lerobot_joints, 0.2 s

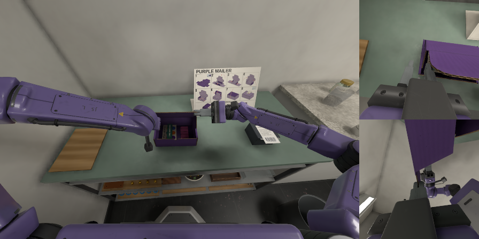R joints 93 58 74 101 27 -60 50, 500 -74 1078, -3 100 0, -79 -2 -61, 2. L joints 146 30 43 130 -80 -67 111, 477 133 1022, 58 11 -81, 2 -99 -12, 31. Torso joints 743. Base. Head 0 49. Camera 127 -1 1457, 66 0 -75, 0 -100 0
{"right_j1.pos": 92.6, "right_j2.pos": 58.3, "right_j3.pos": 73.9, "right_j4.pos": 100.6, "right_j5.pos": 26.7, "right_j6.pos": -59.6, "right_j7.pos": 50.1, "right_grip.pos": 2, "left_j1.pos": 146.2, "left_j2.pos": 29.5, "left_j3.pos": 43.3, "left_j4.pos": 130.3, "left_j5.pos": -80.4, "left_j6.pos": -67.1, "left_j7.pos": 111.4, "left_grip.pos": 33, "t1.pos": 743.3, "forward.pos": 0.0, "left.pos": 0.0, "turn_left.pos": 0.0, "pan.pos": 0.0, "tilt.pos": 48.7}

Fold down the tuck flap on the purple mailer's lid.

{"right_j1.pos": 91.6, "right_j2.pos": 59.1, "right_j3.pos": 74.7, "right_j4.pos": 101.6, "right_j5.pos": 25.6, "right_j6.pos": -59.1, "right_j7.pos": 44.6, "right_grip.pos": 0, "left_j1.pos": 146.4, "left_j2.pos": 33.5, "left_j3.pos": 45.8, "left_j4.pos": 125.8, "left_j5.pos": -66.4, "left_j6.pos": -73.5, "left_j7.pos": 81.9, "left_grip.pos": 33, "t1.pos": 742.1, "forward.pos": -0.1, "left.pos": 0.0, "turn_left.pos": 0.0, "pan.pos": 0.1, "tilt.pos": 48.7}
